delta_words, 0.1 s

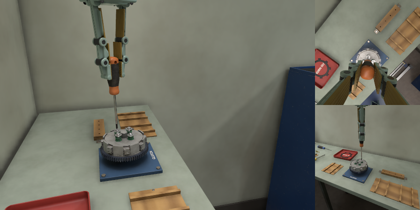R -119 121 657, 0 100 0, 68 0 74, 31. Base. Camera 395, 0 32 95, 100 0 0

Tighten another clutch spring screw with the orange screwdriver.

R right 1 ccw 21 close 9 B500500500
